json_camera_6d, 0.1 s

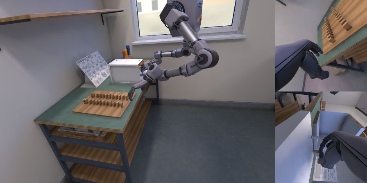R 33 -218 1628, -79 40 47, -40 26 -88, 0, tips 15 38 108, 21 53 109, 5 45 63, -12 42 56, -28 40 51. L -1 52 1007, -4 99 11, 100 4 -3, 65, tips 15 -6 124, 24 -87 125, 5 -87 125, -14 -86 122, -36 -87 109. Base. Camera 1417, -11 -88 -47
{"right": {"position": [0.033, -0.218, 1.628], "rotation": [0.473, 0.880, 0.045, -0.400, 0.260, -0.879], "gripper": 0.000, "thumb": [0.015, 0.038, 0.108], "index": [0.021, 0.053, 0.109], "middle": [0.005, 0.045, 0.063], "ring": [-0.012, 0.042, 0.056], "little": [-0.028, 0.040, 0.051]}, "left": {"position": [-0.001, 0.052, 1.007], "rotation": [0.035, -0.107, 0.994, 0.999, 0.044, -0.030], "gripper": 0.065, "thumb": [0.015, -0.006, 0.124], "index": [0.024, -0.087, 0.125], "middle": [0.005, -0.087, 0.125], "ring": [-0.014, -0.086, 0.122], "little": [-0.036, -0.087, 0.109]}, "base": [0.000, 0.000, 0.000]}

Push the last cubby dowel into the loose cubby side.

{"right": {"position": [0.035, -0.215, 1.630], "rotation": [0.475, 0.878, 0.056, -0.391, 0.267, -0.881], "gripper": 0.000, "thumb": [0.016, 0.044, 0.105], "index": [0.021, 0.046, 0.104], "middle": [0.005, 0.045, 0.063], "ring": [-0.012, 0.042, 0.056], "little": [-0.027, 0.040, 0.051]}, "left": {"position": [-0.001, 0.052, 1.007], "rotation": [0.035, -0.107, 0.994, 0.999, 0.043, -0.030], "gripper": 0.065, "thumb": [0.015, -0.007, 0.124], "index": [0.024, -0.087, 0.125], "middle": [0.005, -0.087, 0.125], "ring": [-0.014, -0.087, 0.122], "little": [-0.037, -0.087, 0.109]}, "base": [0.000, 0.000, 0.000]}
